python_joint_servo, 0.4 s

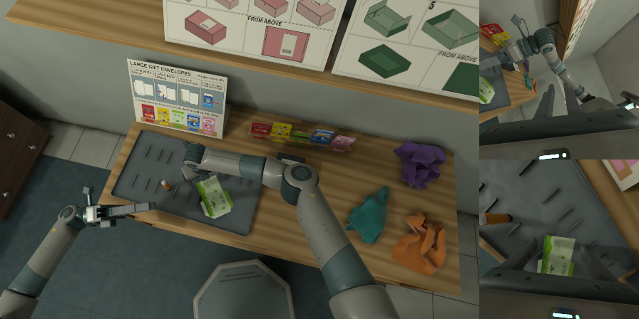R joints 66 -1 -88 66 -113 82 50, 615 100 65, 0 0 -100, 32 -95 0, 110. L joints 19 63 -40 96 -12 71 151, 473 258 306, -1 -98 18, -17 18 97, 24. Torso joints 820. Base. Camera 283 6 1131, 35 -5 -93, -12 -99 1
right.servo_j([1.155, -0.016, -1.545, 1.157, -1.967, 1.434, 0.872])
right.gripper.move(0.110)
left.servo_j([0.324, 1.092, -0.690, 1.672, -0.209, 1.241, 2.634])
left.gripper.move(0.024)
torso.move(0.820)
base.move(0.000, 0.000, 0.000)

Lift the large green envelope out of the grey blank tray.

right.servo_j([1.109, -0.039, -1.566, 1.065, -1.991, 1.371, 0.829])
right.gripper.move(0.108)
